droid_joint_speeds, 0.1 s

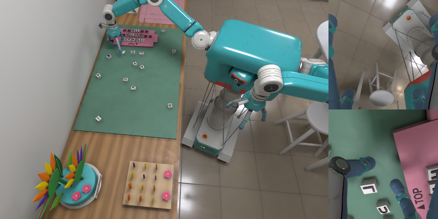R joints 49 126 -103 67 -35 64 -24, 98 -807 55, 0 1 -100, -74 67 0, 31, tips 0 -22 123, 94 0 110, 0 22 123, -96 0 109. L joints 124 38 -78 83 -58 97 -16, 417 34 271, 0 0 -100, 0 -100 0, 126, tips 0 73 123, 73 0 123, 0 -73 123, -73 0 123. Torso joints 337. Base. Camera 931 -110 983, -47 -19 -86, -41 91 2

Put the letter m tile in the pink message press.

[-0.29, -0.26, 0.42, -0.26, 0.02, 0.15, 1.76, 0.76, 0.000, 0.000, 0.000, 0.000, 0.000, 0.000, 0.000, 0.000, 0.000, 0.000, 0.000, 0.000, 0.00, -0.01, 0.00, -0.01, 0.00, 0.00, 0.00, 0.00, 0.000, 0.000, 0.000, 0.000, 0.000, 0.000, 0.000, 0.000, 0.000, 0.000, 0.000, 0.000, 0.002, 0.000, 0.000, 0.00]
